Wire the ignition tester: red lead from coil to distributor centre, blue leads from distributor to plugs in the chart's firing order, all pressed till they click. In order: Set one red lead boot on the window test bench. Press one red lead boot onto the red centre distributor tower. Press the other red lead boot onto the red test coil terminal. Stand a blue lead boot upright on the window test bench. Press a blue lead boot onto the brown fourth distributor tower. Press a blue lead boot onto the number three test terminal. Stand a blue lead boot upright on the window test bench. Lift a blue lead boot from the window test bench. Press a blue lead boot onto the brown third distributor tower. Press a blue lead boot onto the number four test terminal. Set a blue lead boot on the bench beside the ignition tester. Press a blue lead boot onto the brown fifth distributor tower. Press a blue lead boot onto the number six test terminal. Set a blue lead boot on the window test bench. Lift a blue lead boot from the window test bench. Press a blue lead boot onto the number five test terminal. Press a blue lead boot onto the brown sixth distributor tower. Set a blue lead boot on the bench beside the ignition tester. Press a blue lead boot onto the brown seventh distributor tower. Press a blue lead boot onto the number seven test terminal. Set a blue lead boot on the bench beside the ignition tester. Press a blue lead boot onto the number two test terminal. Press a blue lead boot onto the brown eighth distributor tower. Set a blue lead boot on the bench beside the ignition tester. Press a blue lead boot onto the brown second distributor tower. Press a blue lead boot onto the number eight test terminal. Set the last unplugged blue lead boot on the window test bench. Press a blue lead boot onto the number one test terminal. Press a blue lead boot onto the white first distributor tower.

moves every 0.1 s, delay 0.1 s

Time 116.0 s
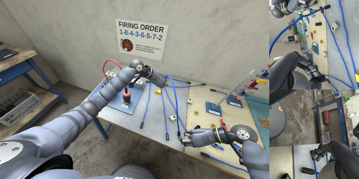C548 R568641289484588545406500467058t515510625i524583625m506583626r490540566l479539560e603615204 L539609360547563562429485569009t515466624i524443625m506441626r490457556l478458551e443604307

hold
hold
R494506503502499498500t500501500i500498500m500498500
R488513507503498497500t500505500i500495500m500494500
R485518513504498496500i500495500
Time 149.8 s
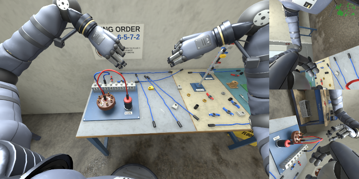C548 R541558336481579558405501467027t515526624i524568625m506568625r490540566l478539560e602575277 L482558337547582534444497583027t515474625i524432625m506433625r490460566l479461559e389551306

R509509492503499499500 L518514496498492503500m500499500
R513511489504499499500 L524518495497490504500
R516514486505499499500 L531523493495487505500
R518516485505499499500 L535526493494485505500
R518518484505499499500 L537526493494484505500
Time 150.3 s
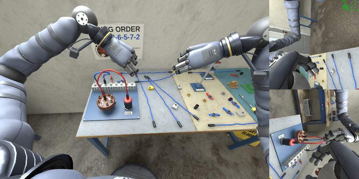C548 R548564330482575563406505466028t515525624i524568625m507569625r490540566l478539560e609582268 L495569334532588536428498569028t515475624i524431625m506431625r490460566l479461559e396552312

R518517485506499499500 L536526493494483505500e521496515
R518517485506499499500 L536525492494483504500
R517516485505499499500 L535524493494484503500
R517516485505499499500 L536524493493484503500
R517516486505498499500 L536525494492484503500
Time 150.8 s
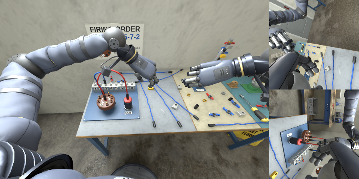C548 R558572322482568571407511466028t515525624i524568625m507569625r490540566l478539560e616590252 L514583330514594532411498545028t515475624i524431625m506431625r490460566l479461559e410551320

R517516486505498499500 L536525494492484503500
R517516485506499499500 L535525494492483502500
R517516485506499499500 L536524493493483501500
R517516485505499500500e503512466 L536524493493483501500e536505508
R518517485505499500500e500512466 L535525494492483501500e536507506
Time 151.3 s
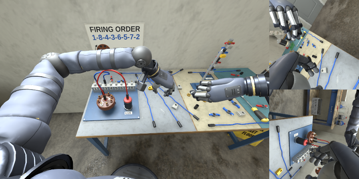C548 R568582314480560578408516465028t515525624i524568625m507569625r490540566l478539560e619596234 L535598326501598519401499512028t515475624i524431625m506431625r490460566l479461559e430554326

R518517485505499499500e501510464 L535525494491484500500e535512503
R517517485506499499500 L535526494492484499500e536516501
R517517485506499499500 L535526494492483499500e535517499
R519518484506499500500 L534529494492483498500e533519497
R520518484506499500500 L533531494493484498500
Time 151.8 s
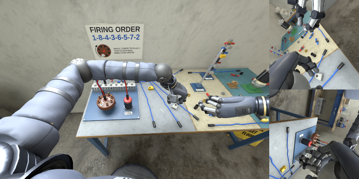C548 R576590307479552583409520465028t515525624i524568625m507569625r490540566l478539560e617602214 L552611322499600504401499485028t515475624i524431625m506431625r490460566l479461559e449562326

R520519483506499499500 L529536495494486498500
R520520483506498499500 L525539496495488498500
R518519484506498500500 L519537497496491498500
R516516486505499500500 L514532498497493498500
R512512489504500500500 L508526499498495498500
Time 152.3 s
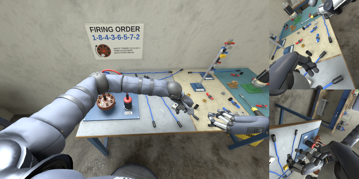C548 R587600298477542588410524465028t515525624i524568625m507569625r490540566l478539560e609608199 L565630320501600494406499465028t515475624i524431625m506431625r490460566l479461559e461575321

R508508493503500500500 L504519499e504509496
R504504497 L501510500
hold
hold
hold
R500500500
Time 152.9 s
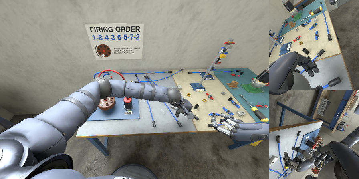C548 R589602296477540589410525465028t515525624i524568625m507569625r490540566l478539560e607610196 L566635320503600494407500463028t515475624i524431625m506431625r490460566l479461559e462578320

L500501499t500498500i500502500m500502500
L501507496t501494499i499503500m500503499
L502514493500501500500t500498500i500501500m500501500
L503523490500503500500t501493499i499503499m500504499r500500499
L503528488500503500500t500502500i500499500m500499500r500500501
L502530489500502500500t500495499i500503499m500503499r500500499l500499499
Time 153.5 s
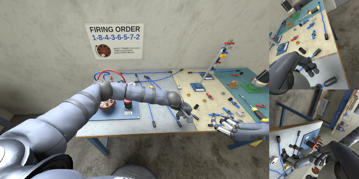C548 R589602296477540589410525465028t515525624i524568625m507569625r490540566l478539560e607610196 L567643316502600493406500466020t516470623i523434625m506435625r490460565l479461559e464583317

L501526493500502500500t499504501i500499501m500498501r500500501l500499500
L501520497
L500513499i500498501l500500501
L500506500
hold
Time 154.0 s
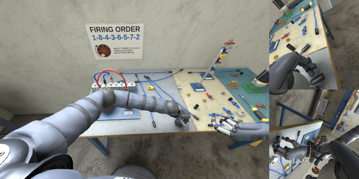C548 R589602296477540589410525465028t515525624i524568625m507569625r490540566l478539560e607610196 L567654313502600493405500468024t515473624i523433626m506433625r490460566l479461559e465588314

hold
Lt500496500i500505500m500504500
Lt500495500i500506500m500505500
Lt500495500i500506500m500505500
Lt500496500i500506500m500505500
Lt500496500i500506500m500505500
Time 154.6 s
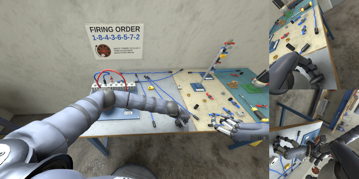C548 R589602296477540589410525465028t515525624i524568625m507569625r490540566l478539560e607610196 L568654314502600493405500468015t515469624i524439626m506438625r490460566l479461560e465588314

Lt500501500i500501500m500506500
Lt501495499i500504499m500502499
Lt502486496i499507497m500505497r500500498l500500498
Lt502477492i498511496m499508495r500500497
Lt502476491i498512495m499510495l501500497
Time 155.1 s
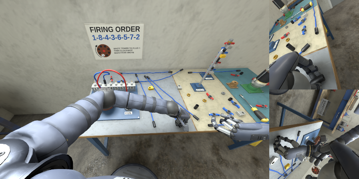C548 R589602296477540589410525465028t515525624i524568625m507569625r490540566l478539560e607610196 L567654314502600493405500468012t515468625i524442626m506440625r490460565l478461559e465588314

Li497513495r500500497
Lr500500497l501499498
Lr500500497l501500498
Lr500500497l500500498
hold
Lt503477491r500499497l500500498
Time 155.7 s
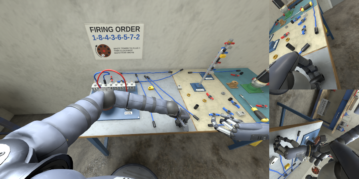C548 R589602296477540589410525465028t515525624i524568625m507569625r490540566l478539560e607610196 L567654314502600493405500468011t514467624i523442626m506441625r490460559l479460554e465588314

hold
Rt500496500i500504500m500504500 Lr500499498l500499498
R499500500t500487500i500513500m500513500 L500496500499500499500
R498501501t500482500i500518500m500518500 L499491501498500498500
R496501501 L499486501497499497500r500499499l500499499e494493506
R495502501i500507500 L499483502496499496500
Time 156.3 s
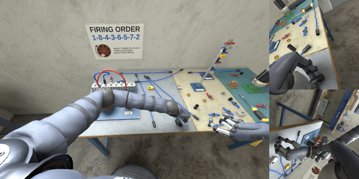C548 R588602296477540589410525465063t515508625i524586625m507586625r490540566l478539560e607610197 L567649314506599490406502467011t514467624i523442626m506441625r490459557l478459552e463587316

R495502501 L498480502495499494500
R494502501 L497478503494499493500r499499499
R493502502 L497474503492498491500
R493503502 L497471504491498490500
R493503502 L497468504490498489500
